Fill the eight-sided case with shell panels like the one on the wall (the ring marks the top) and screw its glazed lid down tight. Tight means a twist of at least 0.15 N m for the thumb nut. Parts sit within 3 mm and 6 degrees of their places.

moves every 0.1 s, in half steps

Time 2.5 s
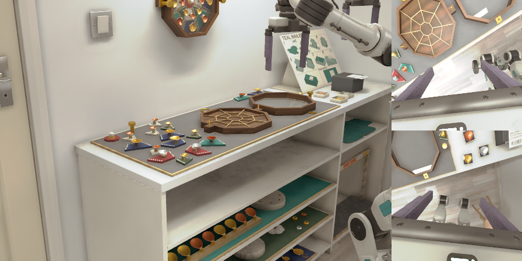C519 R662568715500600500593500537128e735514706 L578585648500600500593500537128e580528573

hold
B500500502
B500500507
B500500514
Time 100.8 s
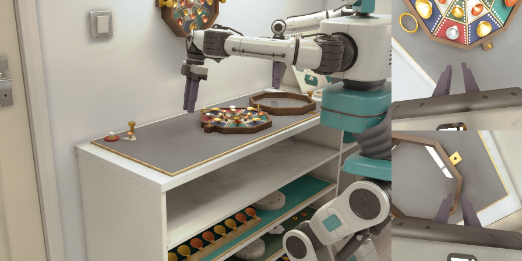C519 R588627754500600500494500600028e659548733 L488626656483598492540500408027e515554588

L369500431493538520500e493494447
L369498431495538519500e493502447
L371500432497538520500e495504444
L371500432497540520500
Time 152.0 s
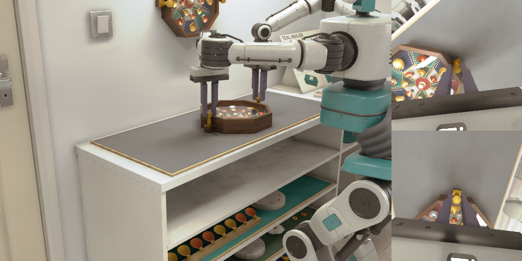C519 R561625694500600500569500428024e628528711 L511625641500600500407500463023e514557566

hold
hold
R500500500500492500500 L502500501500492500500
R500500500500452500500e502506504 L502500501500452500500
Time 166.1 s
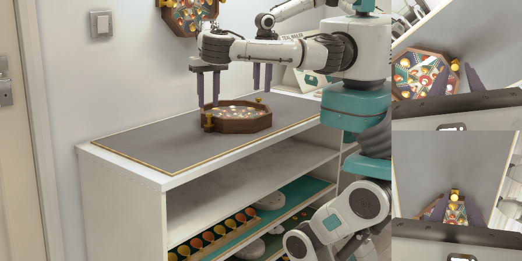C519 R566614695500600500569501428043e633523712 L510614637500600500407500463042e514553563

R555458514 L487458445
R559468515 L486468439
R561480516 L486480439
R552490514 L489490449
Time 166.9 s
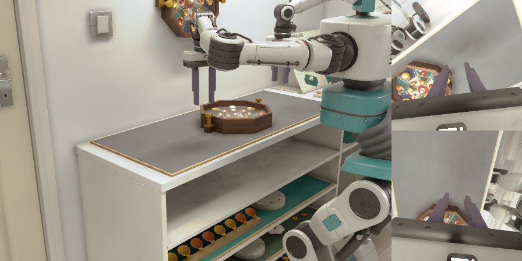C519 R583608699500600500569500428043e652517718 L506608619500600500407500463042e518553546

hold
hold
hold
hold
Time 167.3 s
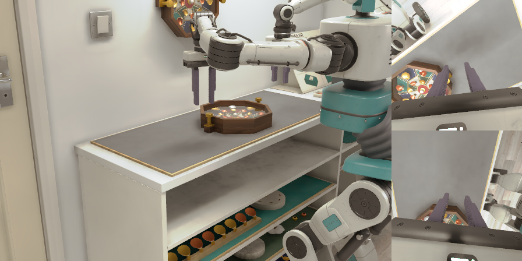C519 R583608699500600500569500428043e651517717 L506608620500600500407500463042e518553546

hold
hold
hold
hold
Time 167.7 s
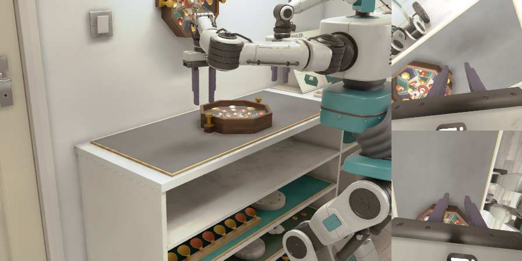C519 R583608699500600500569500428043e651517717 L506608620500600500407500463042e518553546

done
